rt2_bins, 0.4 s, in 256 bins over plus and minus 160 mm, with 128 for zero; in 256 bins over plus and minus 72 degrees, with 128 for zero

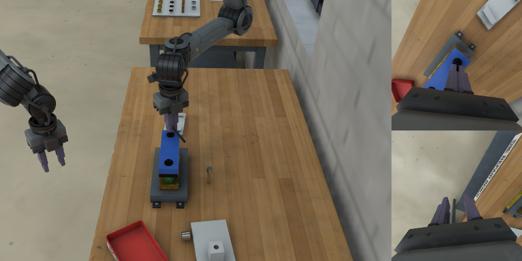R 360 -280 144, 0 0 -100, -45 89 0, 36. L 254 63 160, -1 0 -100, -37 93 1, 5. Base. Camera 1294 -39 963, -78 13 -62, 15 99 2

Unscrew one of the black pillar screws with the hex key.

0 128 128 128 128 128 128 158 126 131 126 128 128 194 255 128 128 128
